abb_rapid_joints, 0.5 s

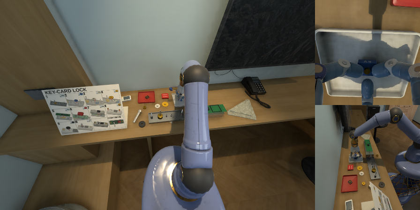R joints 7 49 -8 79 7 53 12, 603 -119 22, 0 -1 -100, 87 -49 0, 16, tips 0 -16 133, 14 8 133, -14 8 132. Torso joints 433. Camera 16 142 701, 62 -8 -78, -12 -99 0
MoveAbsJ [6.9,48.6,-8.4,78.8,7.2,53.1,12.4], vmax, fine, tool0;
g_MoveTo 15.9;
Set_thumb [0.0,-15.7,132.6];
Set_index [13.7,8.2,133.0];
Set_middle [-14.1,8.0,132.3];
Set_torso [432.9];

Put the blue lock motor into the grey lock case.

MoveAbsJ [6.9,49.0,-8.3,78.9,7.2,52.5,12.1], vmax, fine, tool0;
Set_thumb [0.0,-14.8,132.6];
Set_index [13.4,7.9,132.9];
Set_middle [-14.2,8.0,132.3];
